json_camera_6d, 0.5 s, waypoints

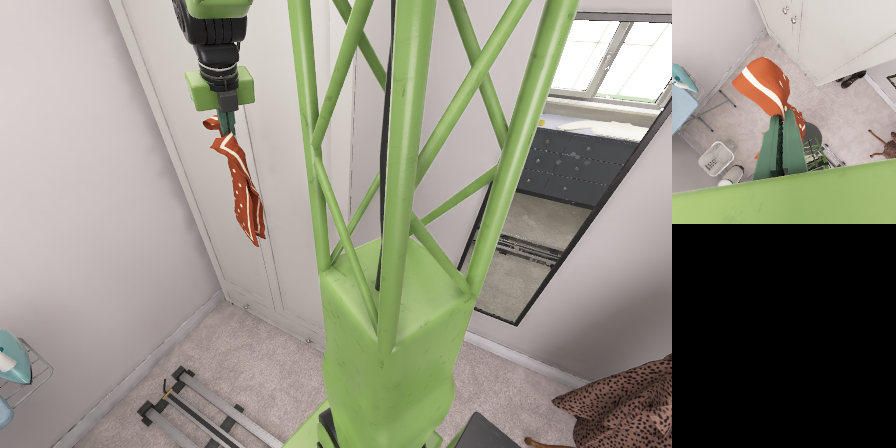R -236 -195 637, -18 54 82, 86 -32 40, 2. Base. Camera 1904, 0 -78 -63
{"arm": {"position": [-0.236, -0.195, 0.637], "rotation": [-0.482, -0.777, 0.406, 0.857, -0.322, 0.403], "gripper": 0.002}, "base": [0.000, 0.000, 0.000]}

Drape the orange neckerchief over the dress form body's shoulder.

{"arm": {"position": [-0.236, -0.195, 0.637], "rotation": [-0.494, -0.770, 0.405, 0.851, -0.333, 0.406], "gripper": 0.000}, "base": [-0.037, -0.011, -0.232]}
